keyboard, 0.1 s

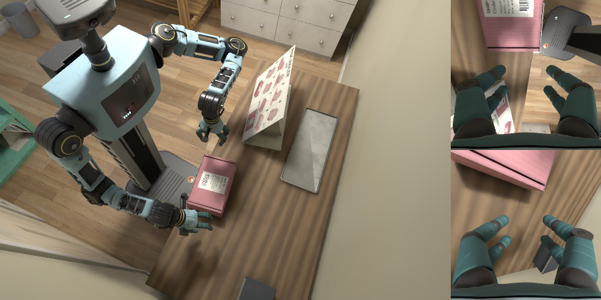R -81 991 207, 50 86 2, 86 -50 4, 49, tips 19 -33 131, 19 33 131, -19 33 131, -19 -33 131. L -46 911 534, 0 100 0, -96 0 29, 59, tips 19 38 131, 19 -37 131, -19 -38 131, -19 38 131. Base. Camera 1113, 0 89 46, 100 0 0

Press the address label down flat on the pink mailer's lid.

R> x1
